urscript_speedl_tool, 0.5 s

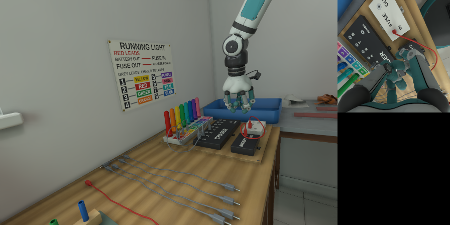R 260 189 634, 8 98 16, -59 17 -79, 20, tips 0 29 98, 20 -7 147, 11 -8 118, 1 -11 115, -20 -6 147. Base. Camera 319, -3 24 97, 99 13 0

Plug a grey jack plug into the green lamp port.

speedl(in_tool([-0.156, 0.188, -0.042, 0.39, -0.33, -0.83]), a=5)
rq_move(222)
set_thumb([0.000, 0.000, 0.000])
set_index([0.000, 0.000, 0.000])
set_middle([0.000, 0.000, 0.000])
set_ring([0.000, 0.000, 0.000])
set_little([0.000, 0.000, 0.000])
set_base([0.000, 0.000, 0.000])
